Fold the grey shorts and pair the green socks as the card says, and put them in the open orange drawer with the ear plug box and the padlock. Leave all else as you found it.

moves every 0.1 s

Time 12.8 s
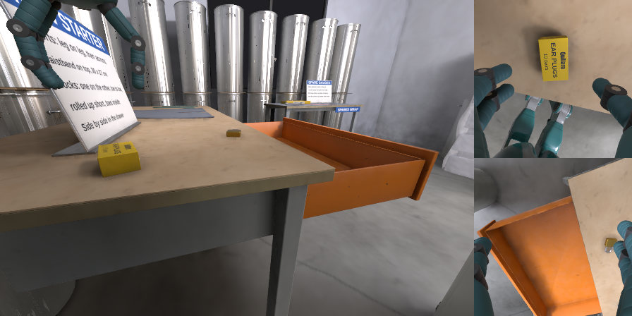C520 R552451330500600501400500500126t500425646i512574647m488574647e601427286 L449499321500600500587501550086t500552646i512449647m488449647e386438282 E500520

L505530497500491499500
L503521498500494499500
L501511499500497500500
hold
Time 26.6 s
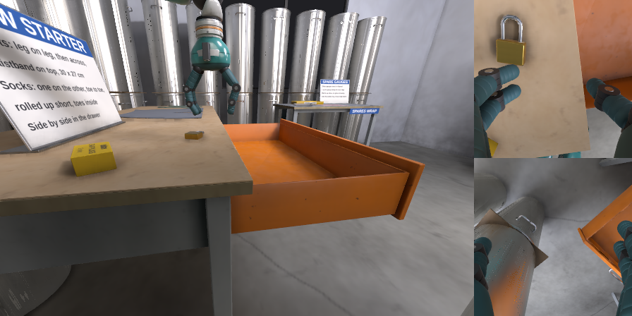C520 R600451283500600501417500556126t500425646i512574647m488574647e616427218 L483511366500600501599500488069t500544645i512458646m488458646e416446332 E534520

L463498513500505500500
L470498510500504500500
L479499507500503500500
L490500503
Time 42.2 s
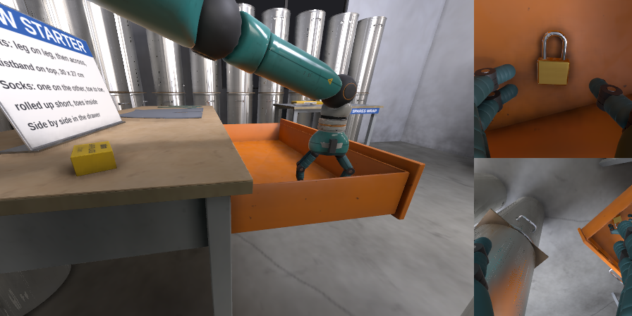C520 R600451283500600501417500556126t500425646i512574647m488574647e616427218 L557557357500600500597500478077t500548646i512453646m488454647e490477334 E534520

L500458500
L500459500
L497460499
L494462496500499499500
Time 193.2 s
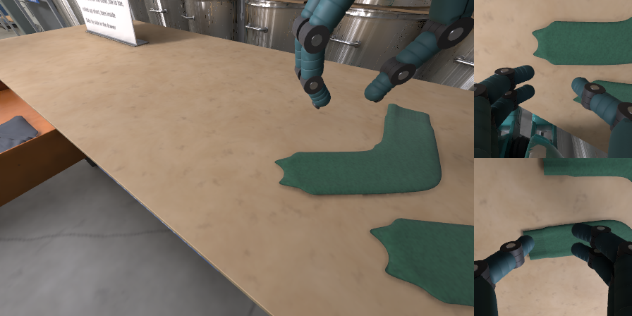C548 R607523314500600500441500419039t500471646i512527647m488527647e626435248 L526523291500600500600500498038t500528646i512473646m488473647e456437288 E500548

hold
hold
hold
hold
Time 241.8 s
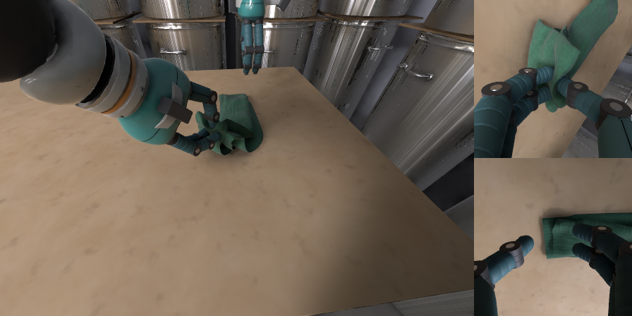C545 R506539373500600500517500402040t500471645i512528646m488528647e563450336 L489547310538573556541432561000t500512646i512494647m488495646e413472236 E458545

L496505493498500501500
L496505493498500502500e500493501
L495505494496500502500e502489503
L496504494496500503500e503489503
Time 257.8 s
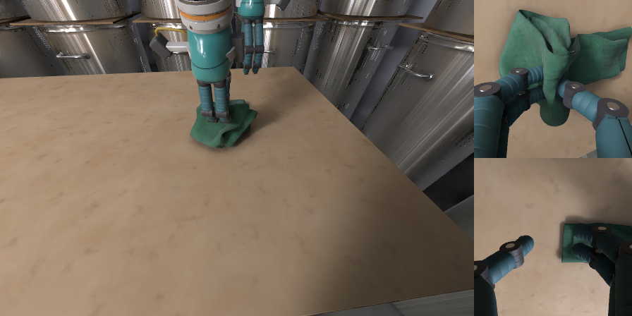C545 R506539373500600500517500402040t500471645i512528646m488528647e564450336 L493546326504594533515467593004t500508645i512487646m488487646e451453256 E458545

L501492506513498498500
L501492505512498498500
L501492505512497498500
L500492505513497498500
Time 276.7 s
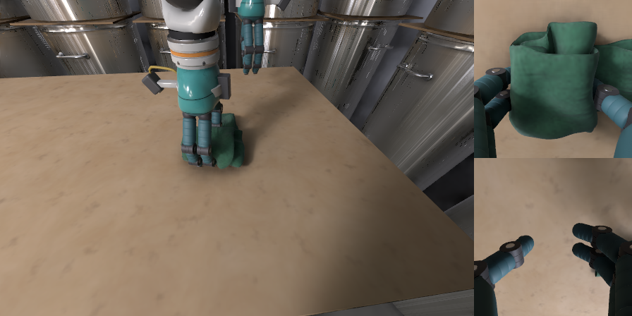C545 R506539373500600500517500402040t500471645i512528646m488528647e563450336 L487558312500600501519499598058t500542645i512465647m488469647e453462257 E458545

Lt500495500i500505500m500505500
Lt500495500i500505500m500505500
Lt500495500i500505500m500505500
Lt500495500i500505500m500505500
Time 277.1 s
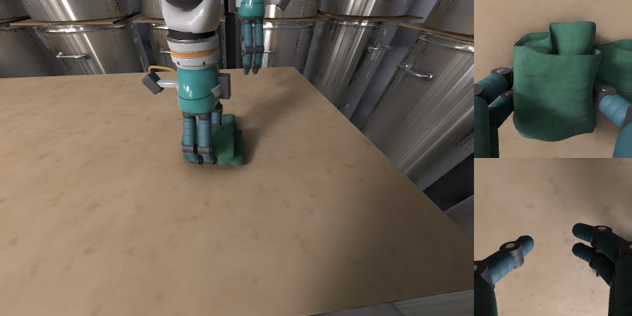C545 R506539373500600500517500402040t500471645i512528646m488528647e563450336 L487558313500600501519499598050t500539645i512470647m488475647e453461257 E458545

L500501499t500495501i500505500m500505500
Li500505500m500505500
Lt500495500i500505500m500506500
Lt500495500i500505500m500506500
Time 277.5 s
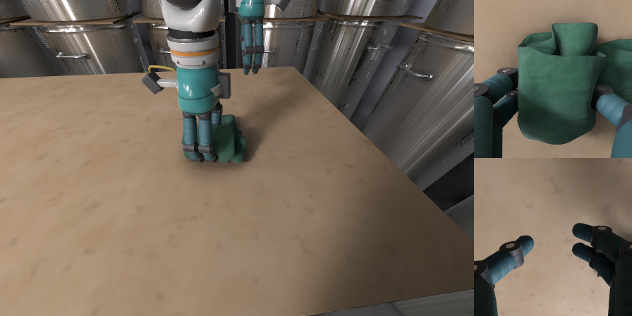C545 R506539373500600500517500402040t500471645i512528646m488528647e563450336 L487558313501600501519499598041t500536646i512475647m488480647e453461257 E458545

Lt500494500i500506500m500506500
Li500506500m500506500
Lt500494500i500506500m500506500
Lt500494500i500506500m500506500
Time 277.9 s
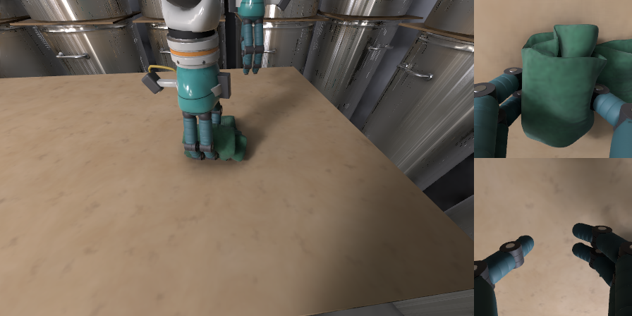C545 R506539373500600500517500402040t500471645i512528646m488528647e563450336 L487558313501600501519498598031t500532646i512481647m488486647e453461257 E458545

Li500506500m500507500
Lt500494499i500506499m500507499
Lt500494499i500506499m500507499
Li500506499m500507499
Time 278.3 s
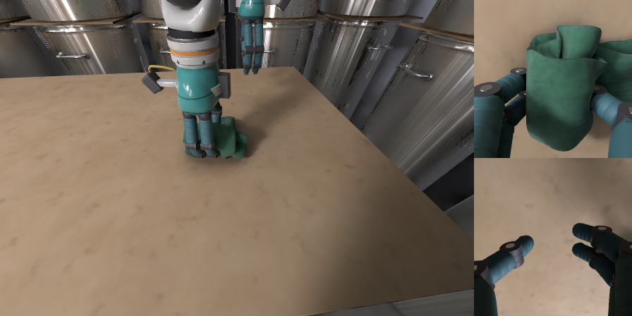C545 R506539373501600500517500402040t500471645i512528646m488528647e563450336 L487558313501600501519499598022t500529646i512487647m488492647e453461257 E458545

Lt500498500i500505500m500506499
Lt500500499i500505500m500507499
Lt500499500i500505500
Lt500499500i500506499
L500501500t500501500i500507499
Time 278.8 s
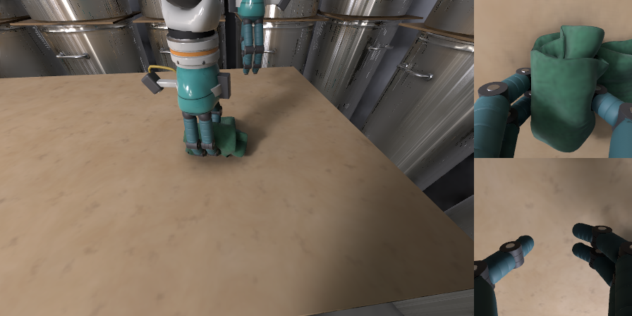C545 R506539373500600500517500402040t500471645i512528646m488528647e563450336 L487558312500600501519499598019t500530645i512492647m488497647e453461257 E458545

hold
L500502500i500506499
Lt500498500i500503499
Lt500491499i500506497m500507497
Lt500485497i500510495m500511495
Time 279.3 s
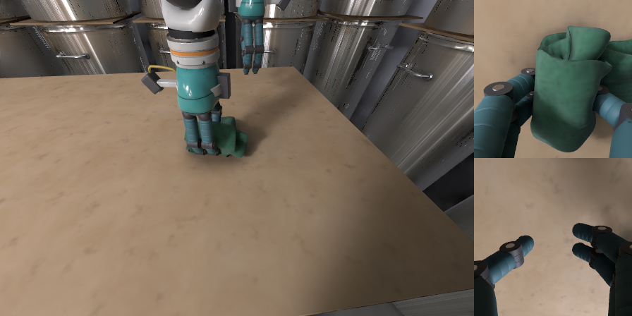C545 R506539373500600500517500402040t500471645i512528646m488528647e564450336 L487558312500600501519499598017t500531645i512496647m488498647e453461257 E458545

Lt500484495i500511494m500513493
Lt500485496i500511495m500512494
hold
hold
Lt500486496
hold
L500502499
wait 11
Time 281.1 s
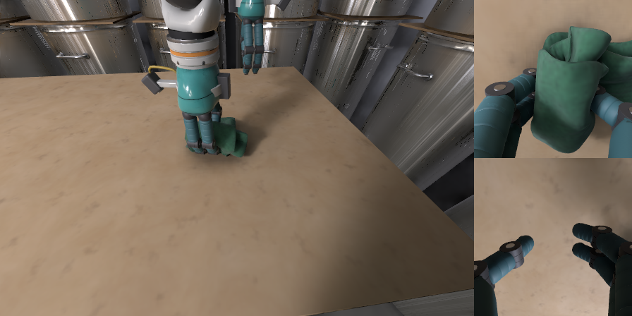C545 R506539373500600500517500402040t500471645i512528646m488528647e563450336 L487558313500600501519499598012t500528645i512498646m488500646e453461257 E458545

R500498499 L500495501
R500495499 L500486503498500501500
R499491498 L501476505
R499490497 L501470504
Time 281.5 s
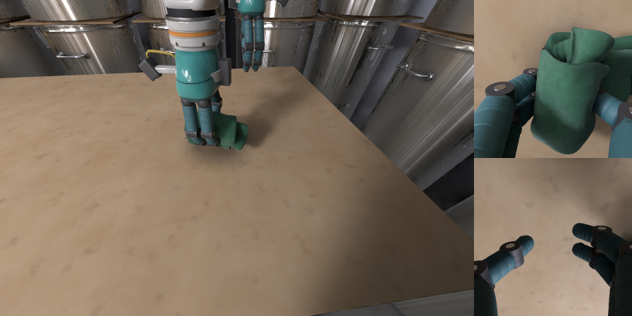C545 R506537372500600500517500402040t500471645i512528646m488528647e564448335 L487552314500600500519500598011t500528645i512498646m488500646e454459257 E458545

R499489497 L500466504499500500500
R499489497 L500467504
R500490497 L499469504
R500490497 L496470504
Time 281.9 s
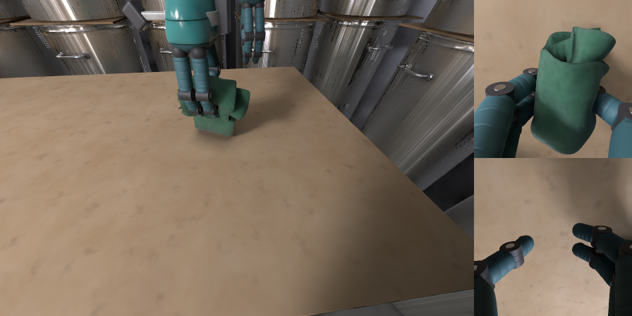C545 R506532371501600500518500402040t500471645i512528646m488528647e566446335 L487538315499600499519501598011t500528645i512498646m488500646e453450256 E458545

R499489497 L491475503501498500500
R499489497e501490497 L485479504502495501500
R499489497500500500500e501492498 L479484504502493501500
R499489497 L473488504503491502500
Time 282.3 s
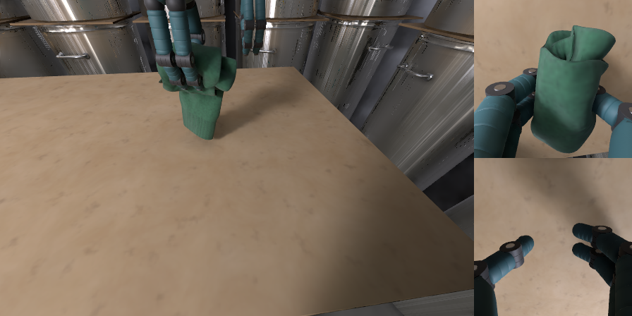C545 R505527370500600500517500402040t500471645i512528646m488528647e566443334 L481528317498600501513499599011t500528645i512498646m488500646e449444254 E458545

R499490497 L470492504504491502500
R499489497 L469492504504491502500
R500489496 L468492505504490502500
R500489497 L468492504504490502500
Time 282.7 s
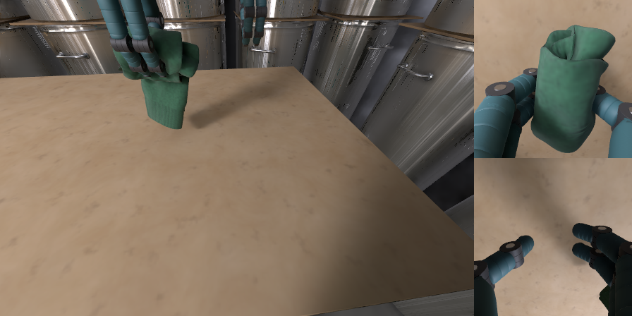C545 R505522368500600500517500402040t500471645i512528646m488528647e568441333 L467524319495600507499493600011t500528645i512498646m488500646e442440251 E458545

R499489497 L468492504504491502500
R499490497 L468492505504491502500
R499490497 L468492505504490502500
R499489497 L468492505504490502500
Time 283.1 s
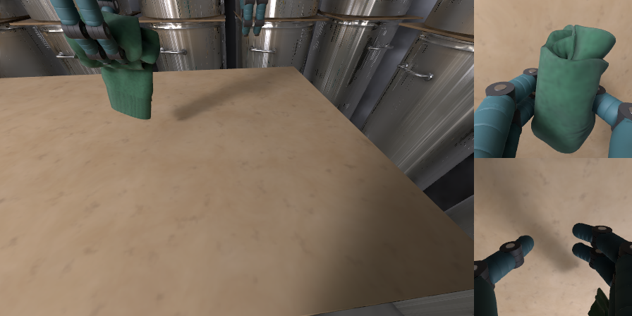C545 R505517367500600500517500402040t500471645i512528646m488528647e569439333 L453521321491599512485487598011t500528645i512498646m488500646e437437248 E458545

R499489497 L468492504504491502500
R500489497 L468493504504491502500
R500489497 L468493504504490502500e495495495
R499490497 L470493504504491502500
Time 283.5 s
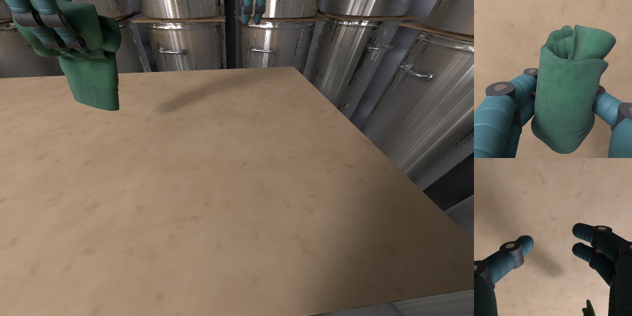C545 R505513365500600500517500402040t500471645i512528646m488528647e570438332 L439518323486598516472480594011t500527645i512498646m488500646e433436245 E458545

R499492498 L476493504503493502500
R500496498 L483498502502495501500
R500497500 L491498502501497501500
hold
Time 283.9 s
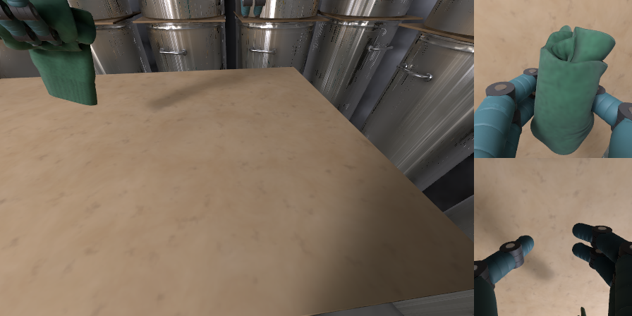C545 R504510365500600500517500402040t500471645i512528646m488528647e570437331 L431516324482597518465476591011t500527645i512499646m488500646e431435244 E458545

R500500500
hold
hold
hold
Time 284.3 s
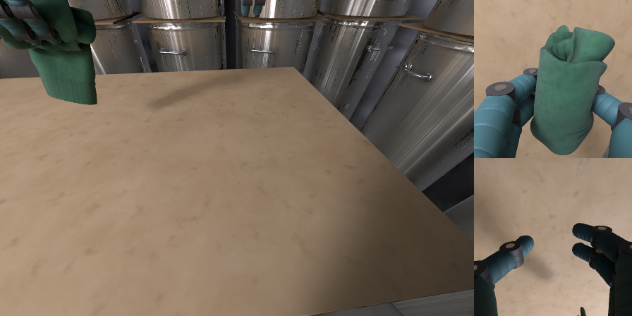C545 R504510365500600500517500402040t500471645i512528646m488528647e570437331 L431516325482597518465477591011t500527645i512499646m488500646e431435244 E458545

hold
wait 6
E501499
E518494
E547483
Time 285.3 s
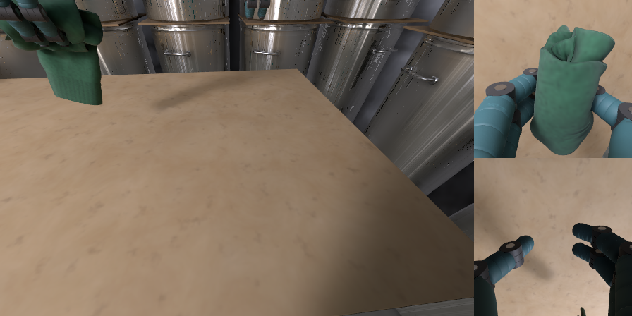C545 R509511364500600500514500401040t500471645i512528646m488528647e574437328 L435516327483597519468477592011t500527645i512499646m488500646e432436246 E460544

E581471
E607462
E619458
E612460
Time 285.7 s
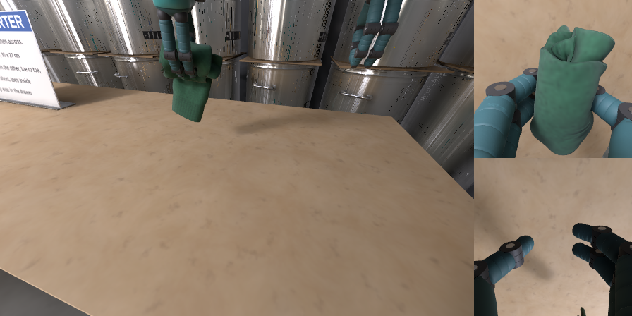C536 R566514346500600500469500405040t500471645i512528646m488528647e609440286 L483519345493597524511477597011t500527645i512499646m488500646e445439273 E486535

E588468
E553481
hold
hold
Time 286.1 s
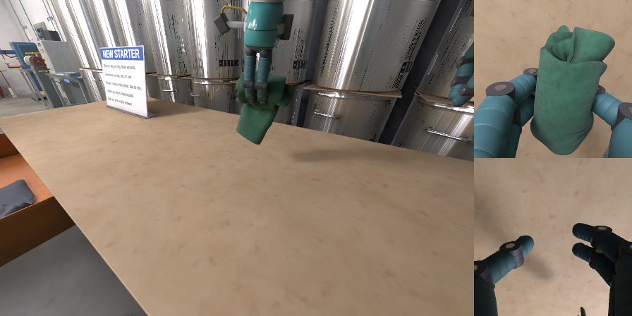C531 R592515326500600500448500415040t500471645i512528646m488528647e619442258 L510521345499597525534477591011t500527645i512499646m488500646e457441284 E500530

hold
hold
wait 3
B502503504
B505508510
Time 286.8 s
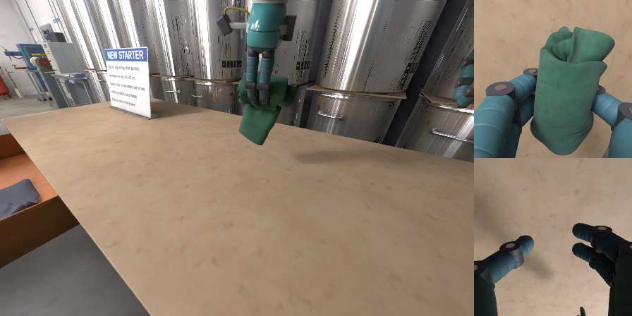C530 R592516326500600500447500415040t500471645i512528646m488528647e619442257 L511521345499597526535476591011t500527645i512499646m488500646e458441285 E500530

B508514516
B511519521
B514524527
B517528532
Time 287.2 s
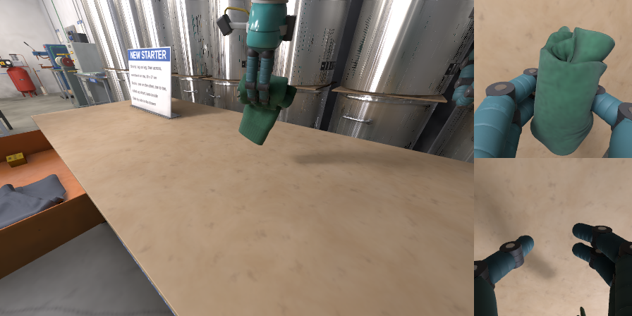C530 R592516326500600500447500415040t500471645i512528646m488528647e621442255 L511521345499597526534476591011t500527645i512499646m488500646e460441284 E500530

B518531536
B519533538
B520535541
B521536542
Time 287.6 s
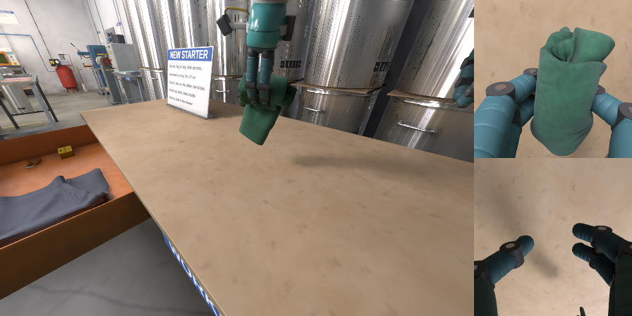C530 R592515326500600500447500415040t500471645i512528646m488528647e622442254 L511521345499597525534476591011t500527645i512499646m488500646e461441284 E500530

B521537543
B521536542
B520535540
B519533538
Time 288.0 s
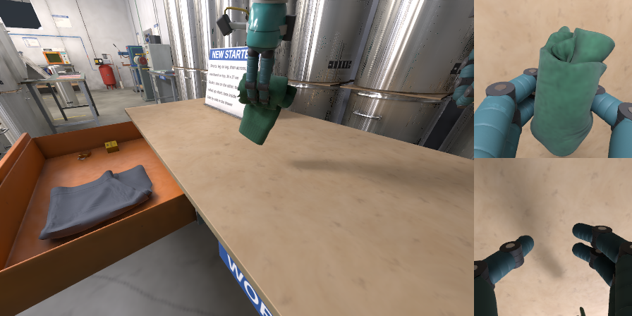C531 R592515326500600500447500415040t500471645i512528646m488528647e622442254 L511521345499597525534477591011t500527645i512499646m488500646e460441284 E500530

B517530535
B515526531
B513522525
B510517520
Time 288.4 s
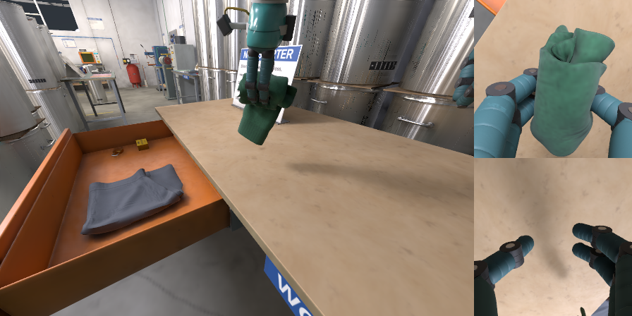C531 R592515326500600500447500415040t500471645i512528646m488528647e621442255 L511521345499597525534477591010t500527645i512499646m488500646e459441284 E500530

B507512515
B504507508
B504503504
B509501509
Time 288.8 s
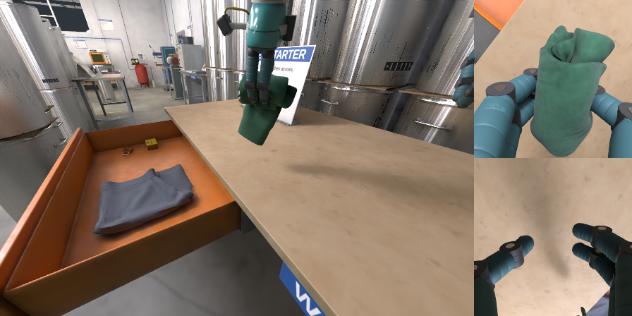C530 R593515326500600500447500415040t500471645i512528646m488528647e619442257 L511521345499597526535476591010t500527645i512499646m488500646e458441285 E500530

B519503520
B531506532
B542509542
B551511551
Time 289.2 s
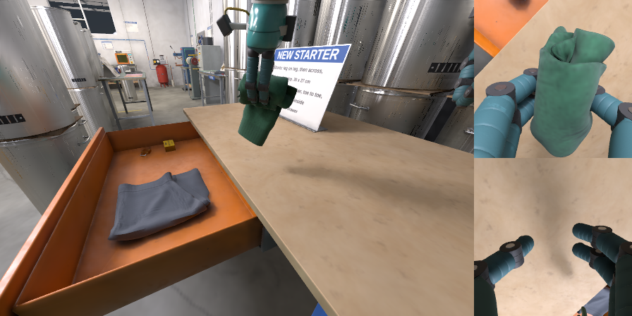C530 R592516326500600500447500415040t500471645i512528646m488528647e620442252 L511521345499597526534476591010t500527645i512499646m488500646e459441283 E500530

B557513558
B560514562
B562514564
B562514564
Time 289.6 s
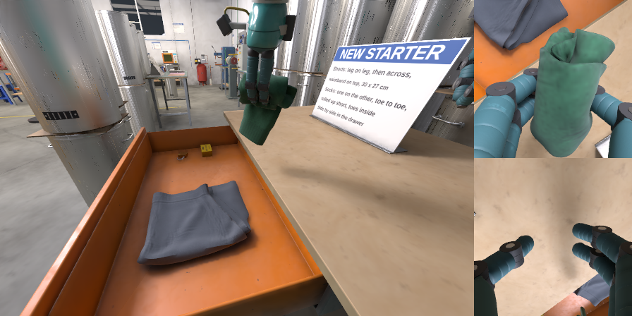C530 R592515326500600500447500415040t500471645i512528646m488528647e621442251 L511521345499597526534476591010t500527645i512499646m488500646e460440282 E500530

B560514562
B556513558
B550511552
B542509544
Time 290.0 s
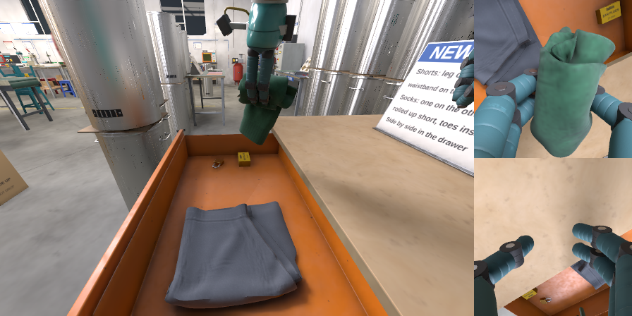C531 R592516326500600499447500415040t500471645i512528646m488528647e620442252 L511521345499597525534477591010t500527645i512499646m488500646e459440282 E500530

B532507534
B521504522
B510502510
hold
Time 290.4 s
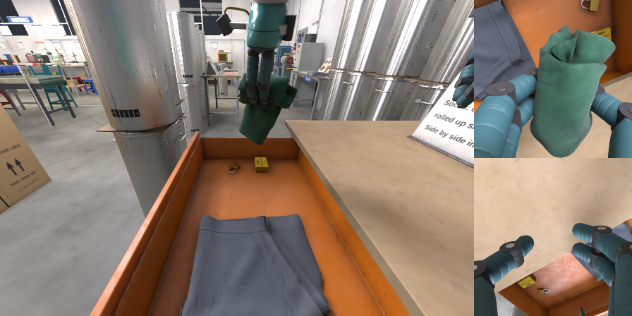C531 R592516326500600499447500415040t500471645i512528646m488528647e619442257 L511521345499597525534477591010t500527645i512499646m488500646e457440284 E500530

hold
hold
hold
hold
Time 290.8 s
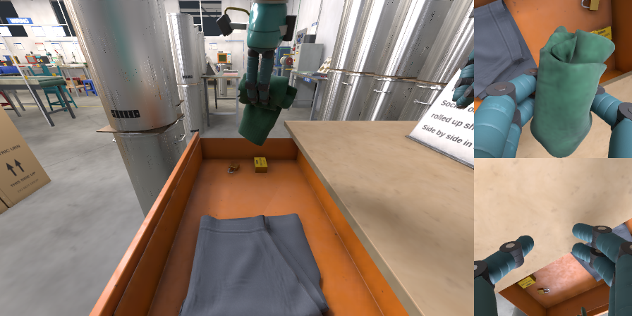C530 R592516326500600500447500415040t500471645i512528646m488528647e619442257 L511521345499597525534477591010t500527645i512499646m488500646e457441284 E500530

hold
hold
hold
hold
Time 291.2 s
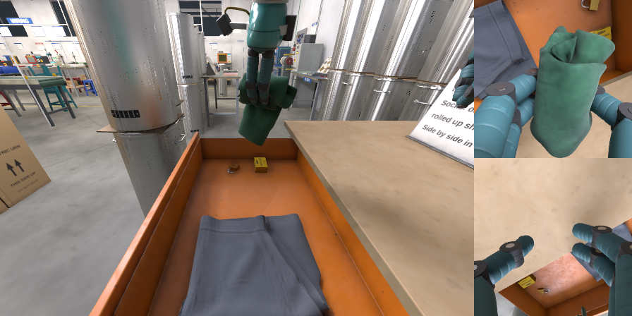C530 R592515326500600500447500415040t500471645i512528646m488528647e619442257 L511521345499597525534476591010t500527645i512499646m488500646e457441285 E500530

hold
hold
hold
hold
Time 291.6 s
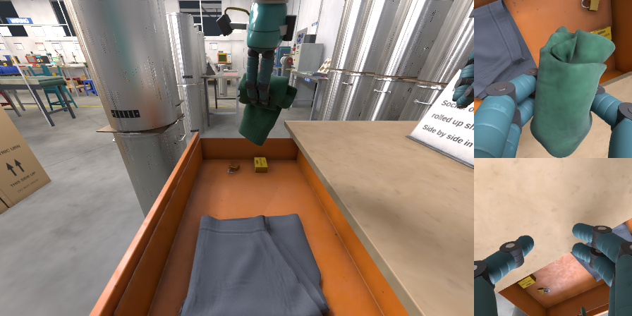C530 R592515326500600500447500415040t500471645i512528646m488528647e619442257 L511521345499597525534476591010t500527645i512499646m488500646e457441285 E500530

hold
hold
hold
hold
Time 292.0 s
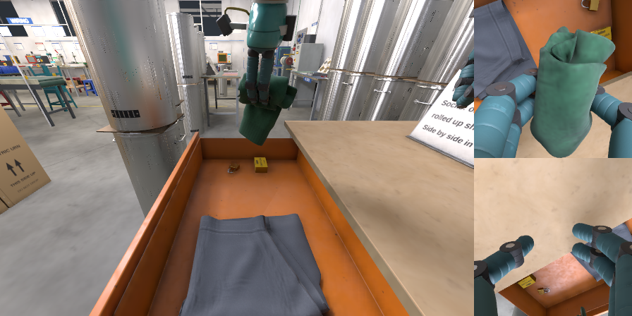C530 R592515326500600500447500415040t500471645i512528646m488528647e619442257 L511521345499597525534477591010t500527645i512499646m488500646e457441285 E500530

hold
hold
hold
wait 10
R500505500499500500500e502507502 L500505500499500500500
